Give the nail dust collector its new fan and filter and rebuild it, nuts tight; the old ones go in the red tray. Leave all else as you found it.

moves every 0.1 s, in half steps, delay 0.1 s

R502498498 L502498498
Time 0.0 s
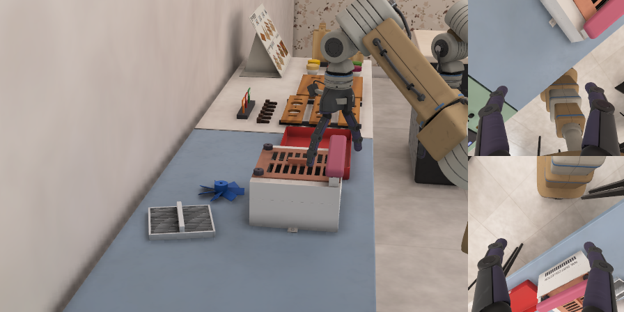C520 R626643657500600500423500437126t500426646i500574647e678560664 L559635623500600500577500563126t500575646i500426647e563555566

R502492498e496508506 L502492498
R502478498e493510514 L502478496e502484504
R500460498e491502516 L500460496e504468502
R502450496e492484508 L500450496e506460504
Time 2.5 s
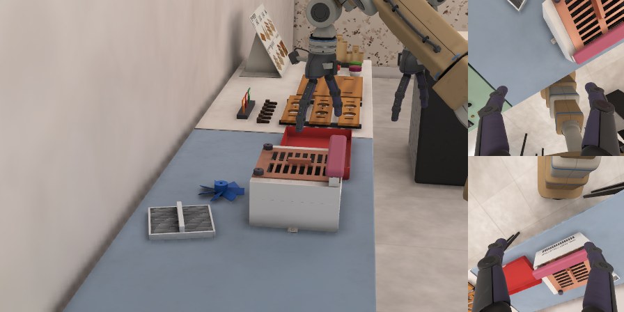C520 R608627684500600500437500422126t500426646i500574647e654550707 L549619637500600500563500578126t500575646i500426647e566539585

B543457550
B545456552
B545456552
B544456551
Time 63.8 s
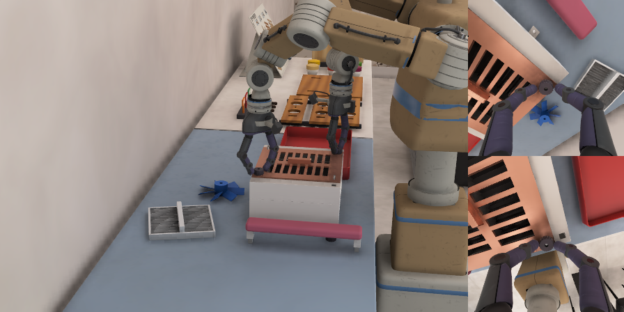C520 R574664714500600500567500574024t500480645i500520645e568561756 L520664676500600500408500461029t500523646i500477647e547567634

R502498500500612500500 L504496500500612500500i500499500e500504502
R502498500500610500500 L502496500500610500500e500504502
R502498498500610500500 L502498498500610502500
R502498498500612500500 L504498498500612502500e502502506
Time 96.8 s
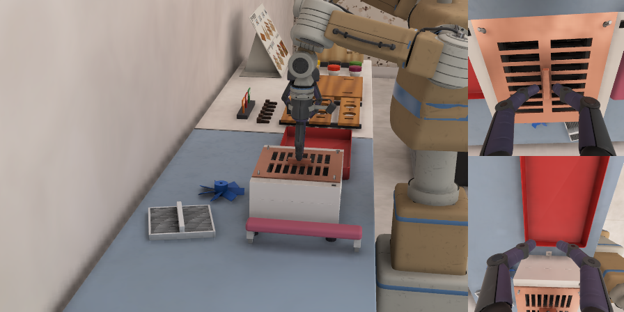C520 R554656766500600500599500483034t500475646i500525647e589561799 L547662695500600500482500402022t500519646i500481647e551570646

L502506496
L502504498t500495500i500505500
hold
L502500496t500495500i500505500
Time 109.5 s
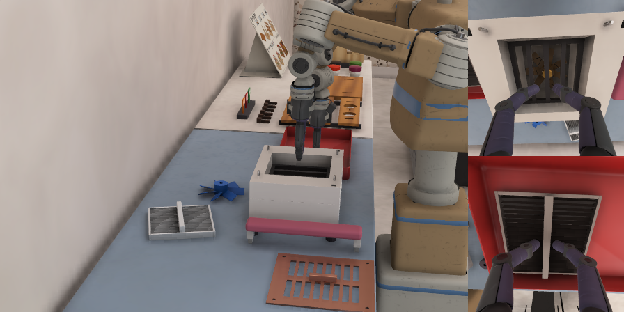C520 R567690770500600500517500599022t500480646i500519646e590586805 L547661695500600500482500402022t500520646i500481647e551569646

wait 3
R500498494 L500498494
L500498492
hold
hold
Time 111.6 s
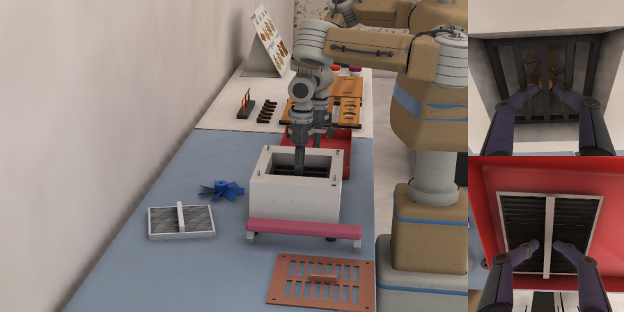C520 R567690769500600500517500599022t500480646i500519646e590586804 L547677694500600500482500402020t500518646i500482647e551580647

Lt500496500i500505500
Lt500496500i500505500
Lt500496500i500505500
Lt500496500i500501500
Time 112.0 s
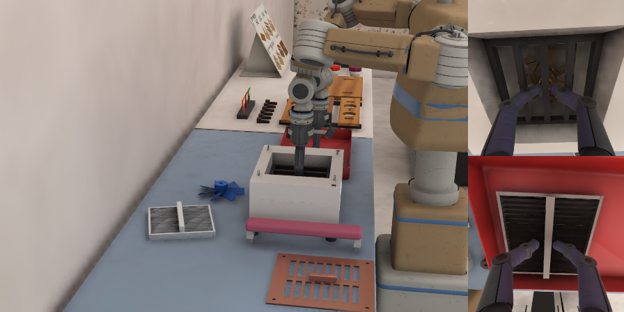C520 R567690769500600500517500599022t500480646i500519646e590586804 L547677695500600500482500402010t500513646i500487647e551580647

Lt500496498i500507497
Lt500490495i500516492
Lt500485492i500525487
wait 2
R502492498 L502486496i500523489
R502486498 L502472496
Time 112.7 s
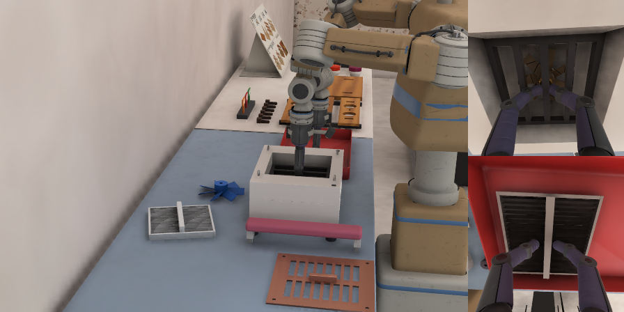C520 R567690769500600500517500599022t500480646i500519646e590586804 L547677695500600500482500402006t500512645i500489646e550580647

R502478498 L502456498
R502466498 L502444498
R498444496 L502432498e504452496
R496424496 L498428490
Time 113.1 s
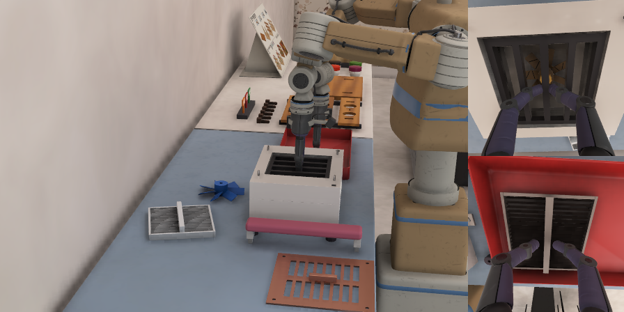C520 R567684769500600500517500599022t500480646i500519646e591581806 L547667695500600500482500402006t500512645i500489646e550572645

R492412494 L484442463
R486404493 L465460434
R484412491 L452480414
R486428491 L451494405
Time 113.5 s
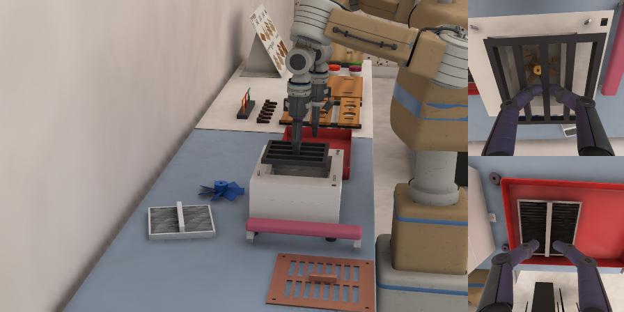C520 R564665769499600500517500599022t500480646i500519646e593570806 L542656685500600501482500402006t500512645i500489646e546565632

R490448496 L449498403
R494468498 L449498403e488494421
R498484498 L449500405e494494428
L449500403e497496430
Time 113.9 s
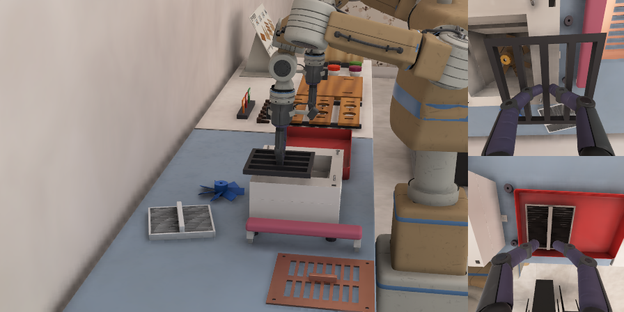C520 R562656768500600500517500599022t500480646i500519646e594566805 L530656664500600501482501402006t500512645i500489646e543564614

L449498401e501498434
L449500403e505498438
L449506405
L450514407
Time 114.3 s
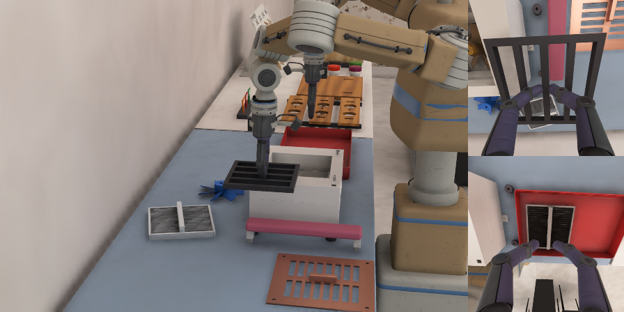C520 R562656768500600500517500599022t500480646i500519646e594566805 L518657644500600501482501402006t500512645i500489646e544564600

L452532412
L454548416
L458558422
L463566430e494560490
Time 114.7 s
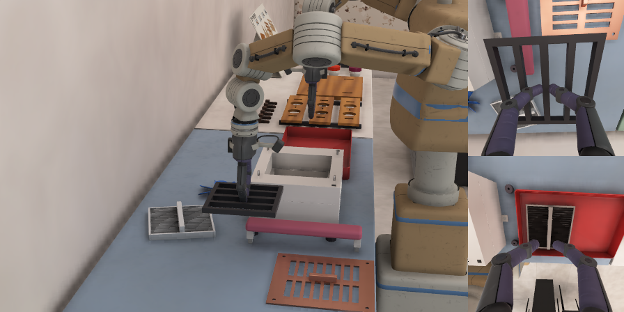C520 R562655768500600500517500599022t500480646i500519646e594566805 L508666624501600501482501402006t500512645i500489646e545571592

L471578443e494574498
L478588455
L489582475
L498570492
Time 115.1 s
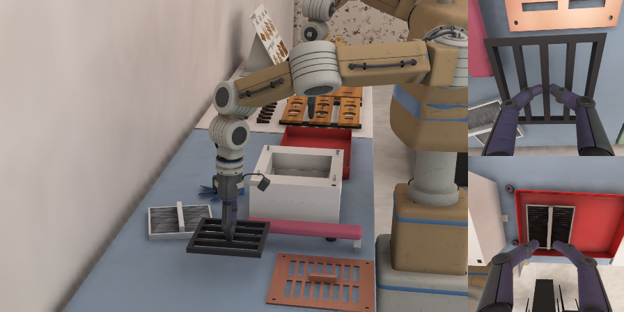C520 R562655768500600500517500599022t500480646i500519646e594566805 L501684612501600500482500402006t500512645i500489646e544586593

L502550500
L502528500
L502514502
L504510502t500489495i500517492
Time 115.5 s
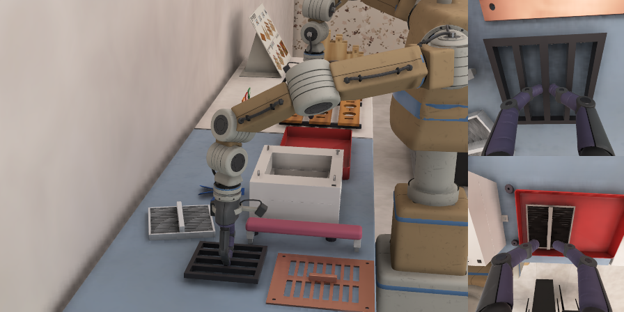C520 R562655768500600500517500599022t500480646i500519646e594566805 L501695612500600500482500402006t500512645i500489646e543592596

Lt500496499i500506498
Lt500501500i500499500
Lt500503500i500497500
Lt500505500i500495500
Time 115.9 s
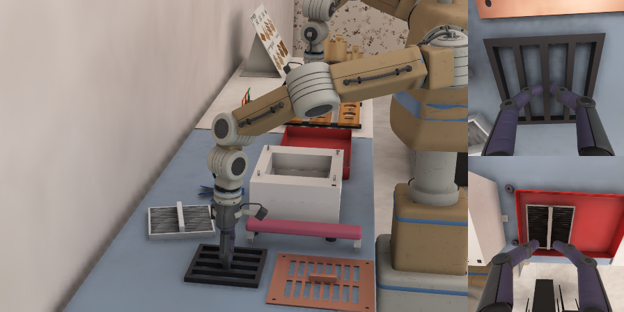C520 R562655768500600500517500599022t500480646i500519646e594566805 L501695612500600500482500402010t500514646i500487646e544593596

Lt500506500i500493500
hold
Li500496500
Li500499500
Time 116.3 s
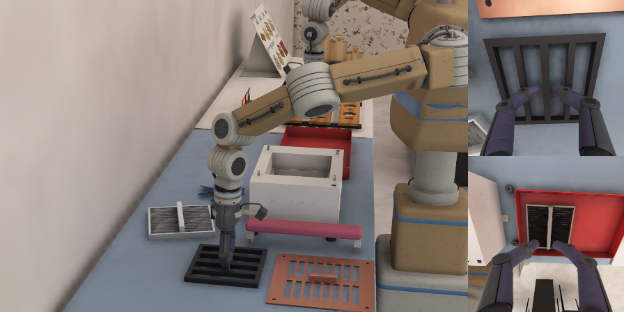C520 R562655768500600500517500599022t500480646i500519646e594566805 L501695612500600500482500402022t500520646i500481646e544593596

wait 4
R504498500 L504498500
hold
hold
hold
L504492500i500499501
L504486500t500500501
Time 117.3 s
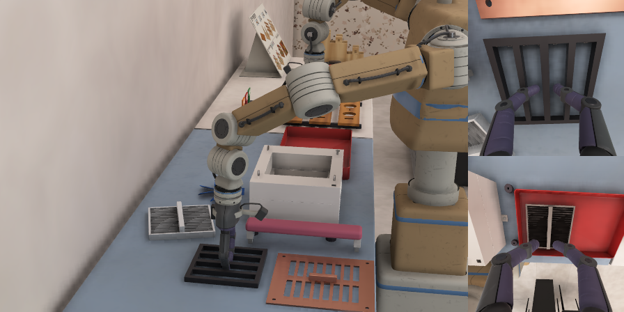C520 R562656768500600500517500599022t500480646i500519646e594566805 L501695613500600500482500402022t500520646i500481646e544592596

L502478498
L502472498
L504480500e500506498
Lt500500499e502524500
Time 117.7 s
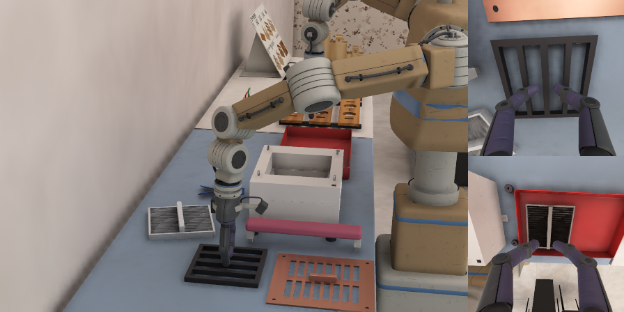C520 R562656768500600500517500599022t500480646i500519646e594566805 L501691613500600500482500402023t500520647i500481647e544591594

Le504530502
Le504528504
Le504528504
R502498500 Lt500501500i500499499e504528506
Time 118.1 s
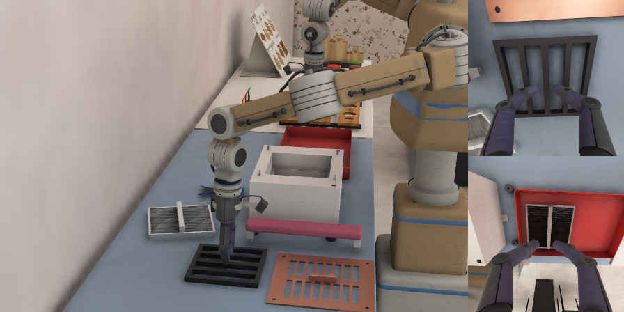C520 R562656768500600500517500599022t500480646i500519646e594566805 L501691613500600500482500402023t500520646i500481647e545596593

L506472504t500505500i500495499
L510434510
L519414529500508500500i500496500e492446490
L532414550500518500500e490432500
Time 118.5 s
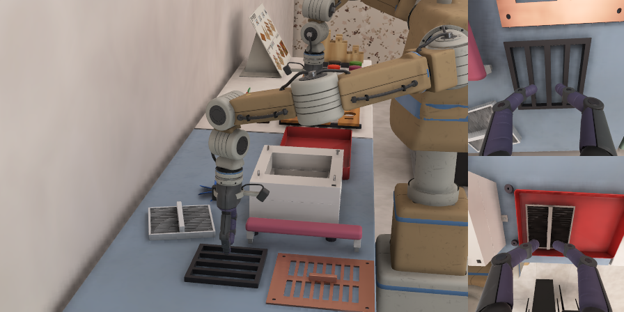C520 R562656768500600500517500599022t500480646i500519646e594566805 L502680616499600501480500402031t500524646i500476646e545592589

L539432560500544500500e489434511
L541450562500578498500e489452523
L539466560498600498500e488468531
L535470558500606500500e494470532
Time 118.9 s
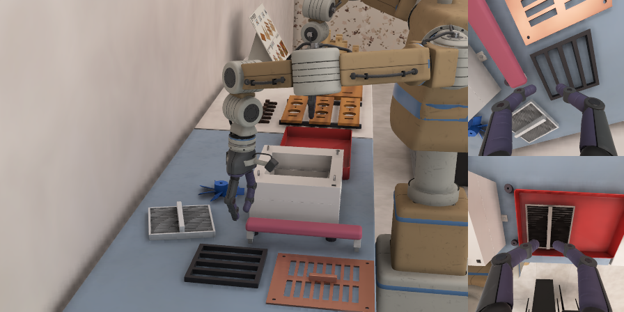C520 R562656768500600500517500599022t500480646i500519646e594566805 L510669629499600500434500425032t500525646i500476646e544580592

L533472554500606500500
L533472554500604498500
L535472556500604498500
L533472554500604500500
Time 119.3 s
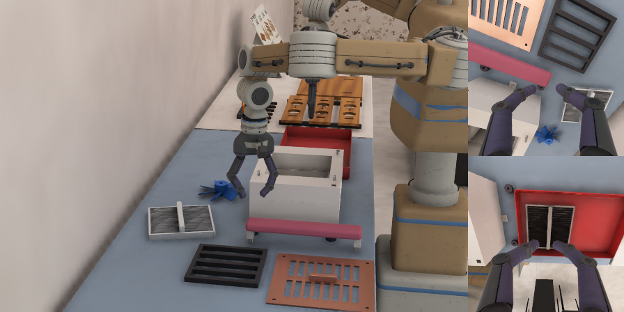C520 R562656768500600500517500599022t500480646i500519646e594566805 L517663641500600500400500494032t500525646i500476646e543574598

L533474554500606500500
L535476554500604500500
L535480556500606500500
L535486556500604498500e503472554
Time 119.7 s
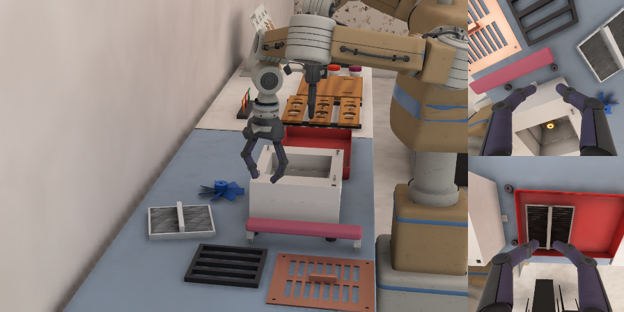C520 R562656768500600500517500599022t500480646i500519646e594566805 L524658653499600500426500568032t500525646i500476646e543569607

L535490558500606498500
L535494556502602500500
L535496556502604500500
L535498558500606500500
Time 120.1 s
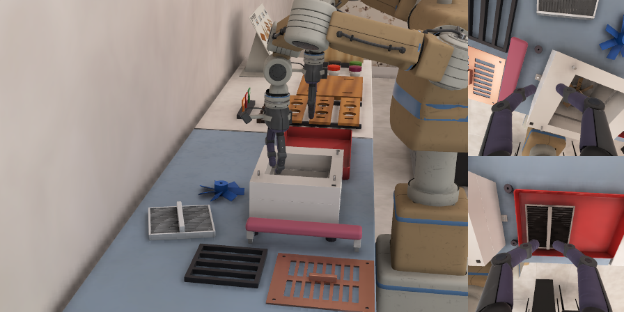C520 R562656768500600500517500599022t500480646i500519646e594566805 L531657667500600500497500600032t500525646i500476646e544564619

L535498558500604500500
L535498556500604500500
L535498558502606500500
L535500556502606500500
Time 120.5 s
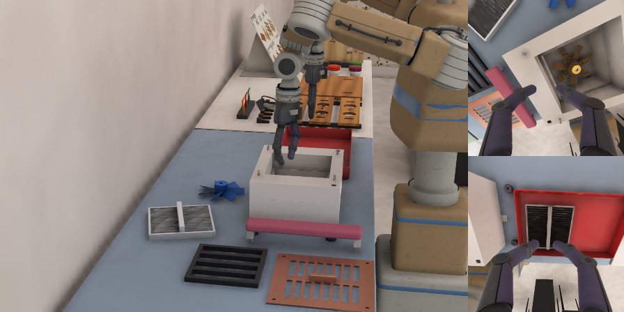C520 R562656768500600500517500599022t500480646i500519646e594566805 L538657680500600499569501572032t500525646i500476646e548561633

L537504558502598500500
L537508560500584500500
L532512550500558500500
L522512533502530500500
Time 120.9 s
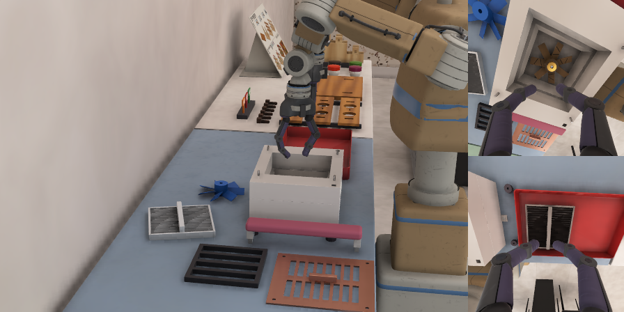C520 R562656768500600500517500599022t500480646i500519646e594566805 L546660693500600499598500518032t500525646i500476646e554560646

L511508515502510500500
hold
hold
L502498498
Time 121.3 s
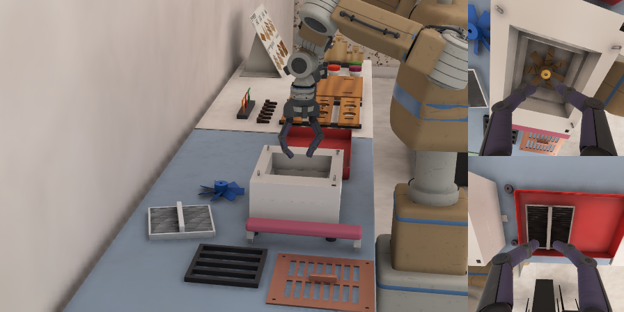C520 R562656768500600500517500599022t500480646i500519646e594566805 L547661695500600500599500514032t500525646i500476646e554561648

hold
hold
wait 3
L500498494
hold
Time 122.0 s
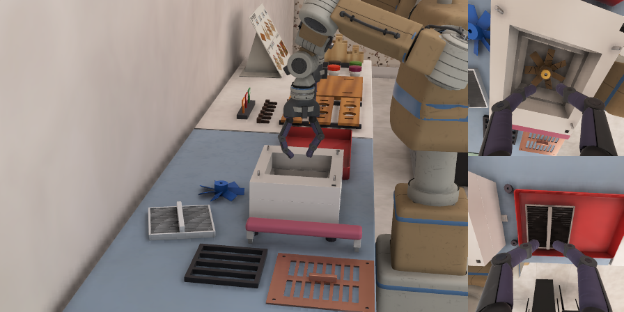C520 R562656768500600500517500599022t500480646i500519646e594566805 L547661695500600500599500514032t500525646i500476646e554561648

hold
L502500498
L502508498500502500500
L502522498500508500500
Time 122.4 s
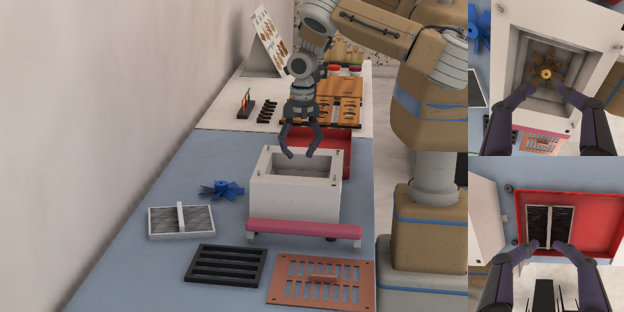C520 R562656768500600500517500599022t500480646i500519646e594566805 L547662695500600500599500514032t500525646i500476646e554562648

L502540498500516500500e490546506
L502556496500522500500e488558505
L500560496500524500500e492556506
L502556498502522500500e498550508
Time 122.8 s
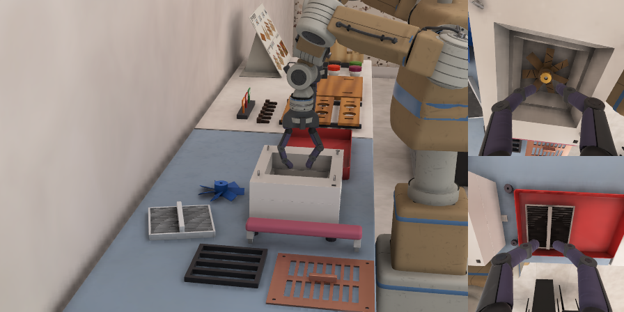C520 R562656768500600500517500599022t500480646i500519646e594566805 L547672694500600499600500501032t500525646i500476646e553572649

L502540498502516500500e498540504
L502522498e500526502
L502512496500502502500e500520502
L502504496t500495500i500505500e500514500
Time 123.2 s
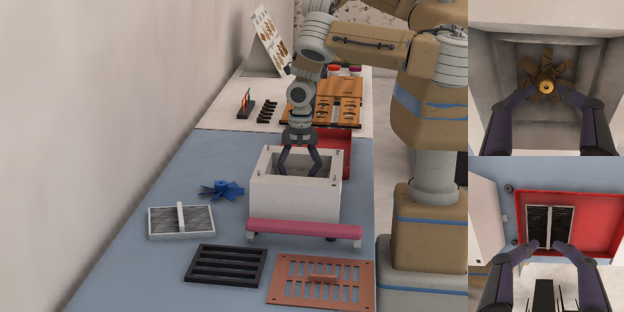C520 R562656768500600500517500599022t500480646i500519646e594566805 L547680695500600500600500491032t500525646i500476646e552579650

Lt500496500i500506499e498510500
L502500498t500482494i500526490
Lt500496500i500504500
Lt500496499i500504499
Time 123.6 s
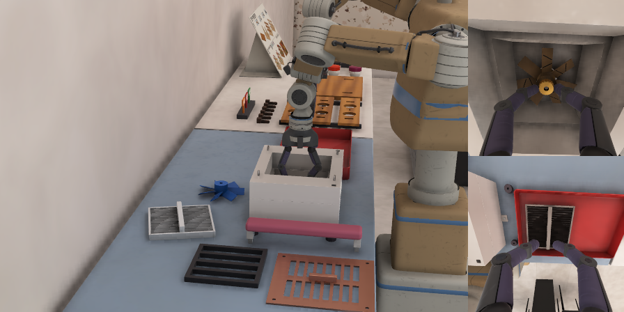C520 R562656768500600500517500599022t500480646i500519646e594566805 L547681695500600500600500491020t500519645i500483645e552580649

Lt500480491i500528486
Lt500465479i500548466
L502498498500498500500t500459472i500553455
L502496496500484500500i500552456
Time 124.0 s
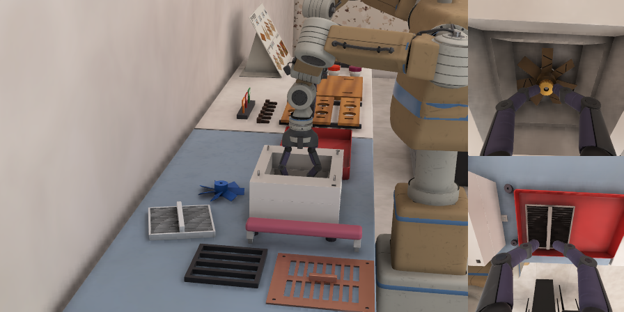C520 R562656768500600500517500599022t500480646i500519646e594566805 L547681695500600500600500492017t500518645i500484645e552580649

L502496496500466500500
L502496498500442500500
L500496498500420500500t500461474
L500496498502410500500
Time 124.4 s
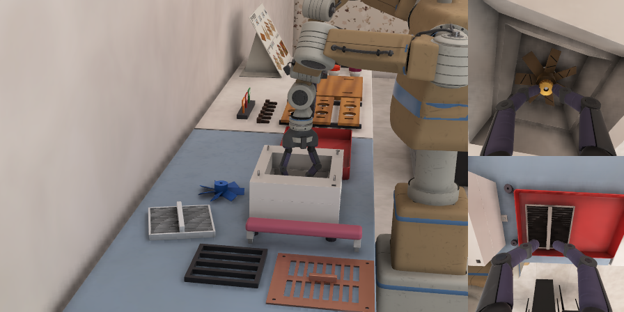C520 R562656768500600500517500599022t500480646i500519646e594566805 L547681695500600500594500533017t500517644i500484645e551583648

L500496498502408500500
L500496498500400500500
L500496498500394500500
L500496498500390500500e500514498
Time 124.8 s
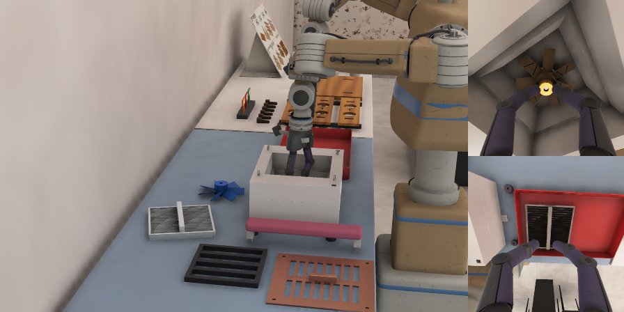C520 R562656768500600500517500599022t500480646i500519646e594566805 L547681695500600500547500589017t500517644i500484645e550588646

L500496496500388500500e500504502
L500496498500388502500e502502502
L500496496500390502500e502498502
L500496496500390500500e502494502
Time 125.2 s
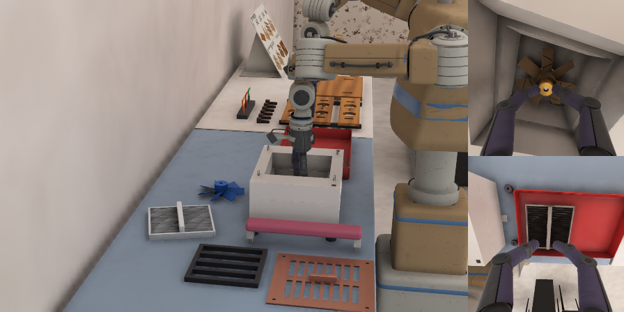C520 R562656768500600500517500599022t500480646i500519646e594566805 L547681695500600500465500594017t500517644i500484645e550589646

L500496496500390500500e502498502
L500496496500388500500t500462475i500551458e500504502
L500496496500390500500e500504502
L500496496500388500500e502498502
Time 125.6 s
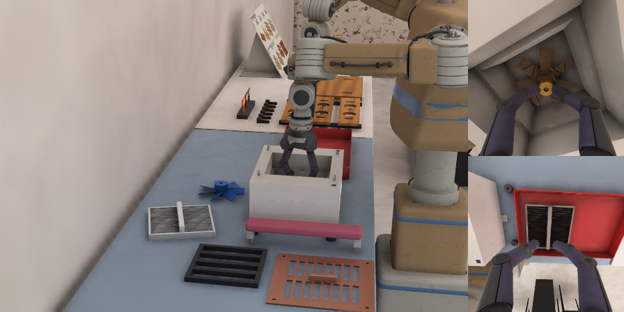C520 R562656768500600500517500599022t500480646i500519646e594566805 L547681695500600500407500537017t500517644i500484645e550589646

L500496496500390502500e502496504
L500496496500390502500e502496504
L500496496500388500500e502500502
L500496496500390500500e502502502
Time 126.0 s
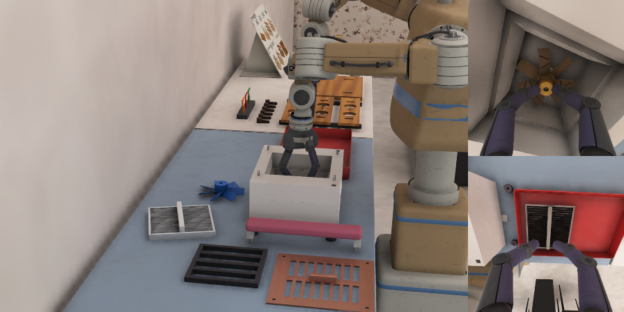C520 R562656768500600500517500599022t500480646i500519646e594566805 L547681695500600500410500456017t500517644i500484645e550589646

L500496496500388500500e502496502
L500496496500390500500e502494502
L502496496500390500500
L502496496500390500500e500504502
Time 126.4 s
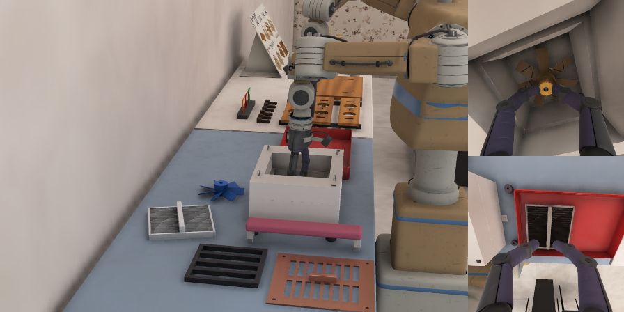C520 R562656768500600500517500599022t500480646i500519646e594566805 L547681695500600500473500404017t500517644i500484645e550589646

L502496496500390500500e502492504
L502496496500390500500
L502496496500394500500t500470483i500543471e502502504
L502496496500410500500t500489496i500517494
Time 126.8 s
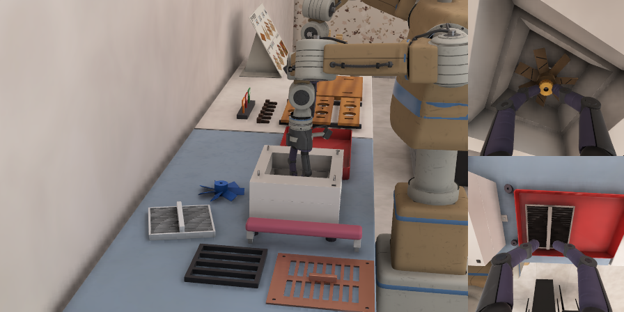C520 R562656768500600500517500599022t500480646i500519646e594565805 L547681695500600500552500415017t500517644i500484645e550589646

L502496496500438500500t500501500i500499500
L502496496500478500500t500503500i500497500
L502498496500518500500
L502498498500560500500e502482510
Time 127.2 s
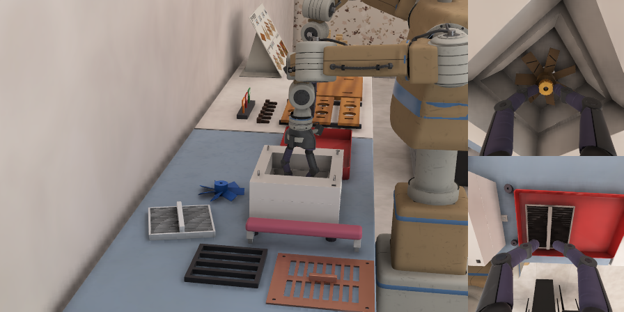C520 R562656768500600500517500599022t500480646i500519646e594565805 L547681694500600500568500427023t500520645i500480645e550590646

L502498498500592500500
L502496498500608500500i500501500
L502496498500610500500t500499500
L504498498500610500500e507474514
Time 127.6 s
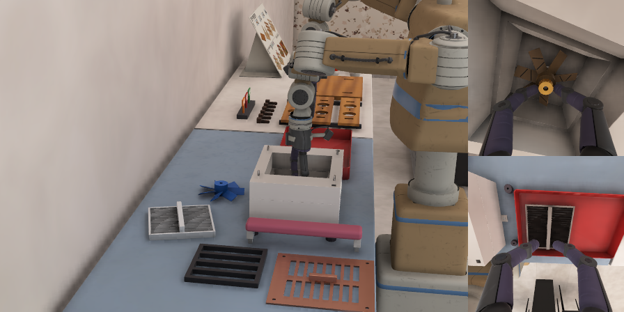C520 R562656768500600500517500599022t500480646i500519646e594566805 L547681695500600500499500400024t500520644i500480645e551585647

L502496498500610500500
L502496496500612500500e506486506
L502498496500612500500e500504502
L502498496500610500500e500508500
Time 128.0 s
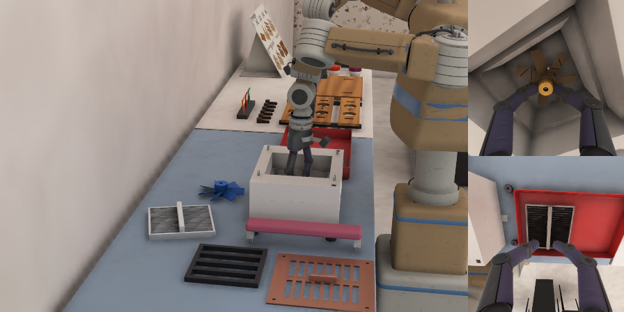C520 R562656768500600500517500599022t500480646i500519646e594566805 L547681695500600500425500434023t500520644i500480645e551581649

L502498496500608500500e500504502
L502498498500610500500i500502499e504498504
L502496498500610500500e502498506
L502496498500610500500e502502502
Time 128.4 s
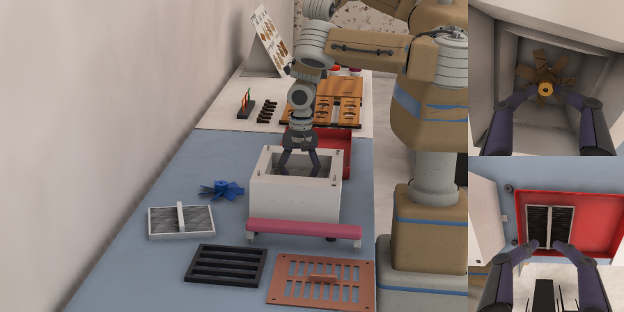C520 R562656768500600500517500599022t500480646i500519646e594566805 L547681695500600500401500511023t500520644i500480645e552581649

L500498498500608500500i500502500e502504502
Re496496498 L502498496500610500500e498502500
L502496496502612500500e498498500
L502498498502608500500e500500502
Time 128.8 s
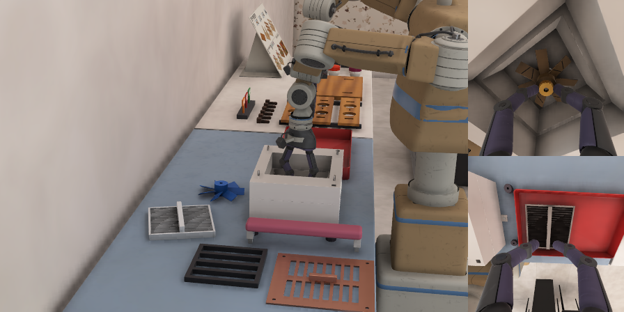C520 R562655768500600500517500599022t500480646i500519646e594565805 L547680694500600500440500580023t500520644i500481645e551581649

L502500498500612500500i500502499e502506504
L502496498500612500500e500502506
L502496498500612500500t500499499e504498504
L502498496500610500500e502500504
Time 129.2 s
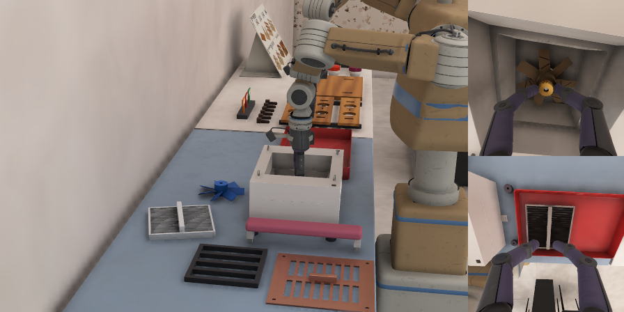C520 R562656768500600500517500599022t500480646i500519646e594565805 L547681695500600500519500598022t500520644i500481645e552581649

L502498496500610500500t500498499e502502502
L502496496502610500500e498502498
L500496498502612500500t500496500i500508498e500500500
L500498498500612500500t500480492i500532485
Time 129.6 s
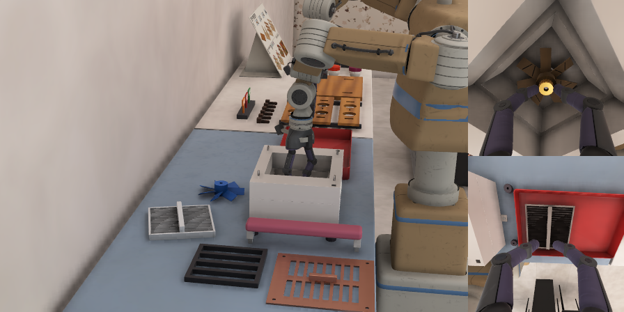C520 R562655768500600500517500599022t500480646i500519646e594565805 L547680695500600500585500552022t500520644i500482645e551580649

L502500496500606500500t500465480i500548466e502498506
L502496498500564500500t500461474i500550458
L502496498500524500500t500460474i500551458
Lt500461474
